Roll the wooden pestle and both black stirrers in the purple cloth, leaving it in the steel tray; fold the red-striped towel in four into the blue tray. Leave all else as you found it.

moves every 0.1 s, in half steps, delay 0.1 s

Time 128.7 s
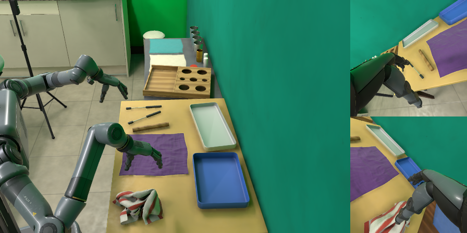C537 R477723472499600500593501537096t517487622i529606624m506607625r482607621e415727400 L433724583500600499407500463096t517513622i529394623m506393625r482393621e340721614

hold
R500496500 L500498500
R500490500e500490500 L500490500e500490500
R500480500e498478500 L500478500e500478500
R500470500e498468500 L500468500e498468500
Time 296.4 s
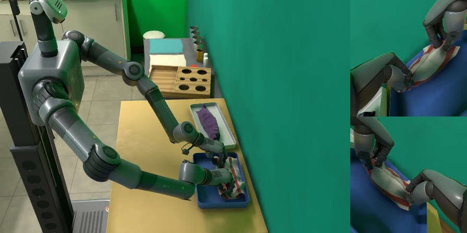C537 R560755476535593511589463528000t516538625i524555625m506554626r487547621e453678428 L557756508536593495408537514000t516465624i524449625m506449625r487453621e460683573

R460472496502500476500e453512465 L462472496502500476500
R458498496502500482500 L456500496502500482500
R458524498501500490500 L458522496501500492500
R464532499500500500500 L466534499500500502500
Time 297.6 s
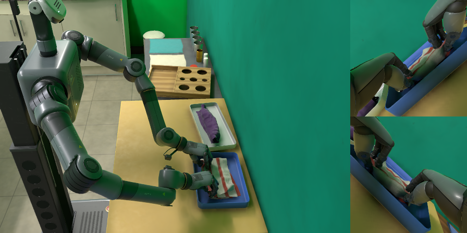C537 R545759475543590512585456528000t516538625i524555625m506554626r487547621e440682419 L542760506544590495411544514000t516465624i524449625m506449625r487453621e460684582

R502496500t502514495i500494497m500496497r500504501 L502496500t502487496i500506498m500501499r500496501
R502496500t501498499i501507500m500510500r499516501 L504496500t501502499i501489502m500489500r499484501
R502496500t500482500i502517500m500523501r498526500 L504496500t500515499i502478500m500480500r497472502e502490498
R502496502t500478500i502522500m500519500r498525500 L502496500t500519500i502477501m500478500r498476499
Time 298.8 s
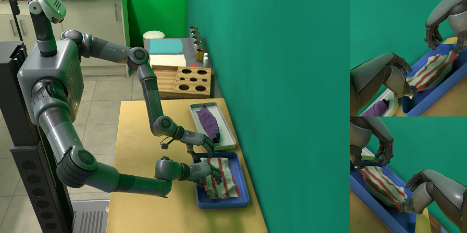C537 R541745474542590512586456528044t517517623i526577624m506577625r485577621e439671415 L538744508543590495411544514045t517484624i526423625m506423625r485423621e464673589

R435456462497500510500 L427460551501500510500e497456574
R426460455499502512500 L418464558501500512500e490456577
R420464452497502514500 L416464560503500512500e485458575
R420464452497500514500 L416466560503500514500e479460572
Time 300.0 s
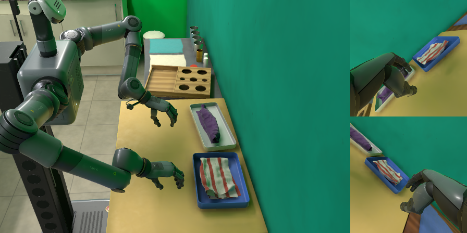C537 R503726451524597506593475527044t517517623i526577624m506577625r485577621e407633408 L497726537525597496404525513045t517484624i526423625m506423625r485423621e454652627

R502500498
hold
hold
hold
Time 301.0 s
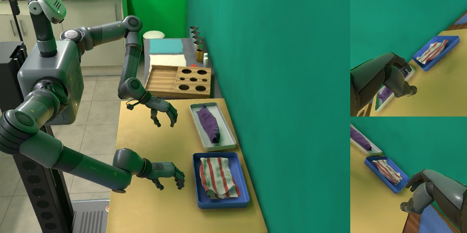C537 R504726451524597506593476527044t517517623i526577624m506577625r485577621e408633408 L497726537524597497404524513045t517484624i526423625m506423625r485423621e454651627

done
